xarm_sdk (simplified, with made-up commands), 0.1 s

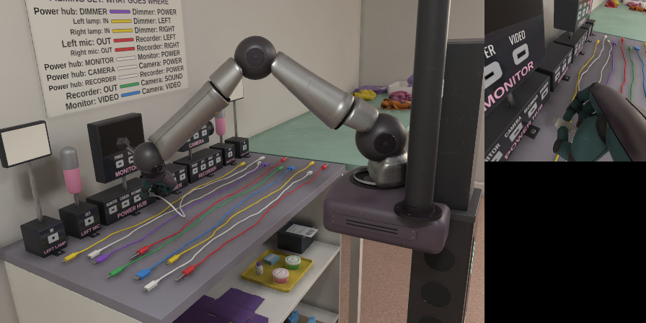R 671 181 69, 52 2 -85, 9 -100 4, 3, tips 19 33 107, 18 57 108, 7 45 62, -10 43 55, -22 42 51. Base. Camera -195 988 519, 53 -80 -30, -84 -54 -5
arm.set_servo_cartesian([670.6, 181.3, 68.6, 177.5, -31.5, 6.4])
arm.set_gripper_position(23)
arm.move_thumb(18.9, 33.3, 106.8)
arm.move_index(18.4, 56.8, 108.5)
arm.move_middle(6.7, 44.9, 62.5)
arm.move_ring(-10.5, 43.3, 55.5)
arm.move_little(-22.1, 41.8, 51.0)
base.move(0.0, 0.0, 0.0)

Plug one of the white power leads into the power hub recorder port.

arm.set_servo_cartesian([652.3, 203.8, 87.4, 175.9, -35.5, 18.8])
arm.set_gripper_position(3)
arm.move_thumb(18.9, 43.3, 101.8)
arm.move_index(20.4, 46.8, 103.5)
arm.move_middle(6.7, 44.9, 62.4)
arm.move_ring(-10.7, 43.6, 55.0)
arm.move_little(-21.6, 41.8, 51.1)
base.move(0.0, 0.1, 0.0)
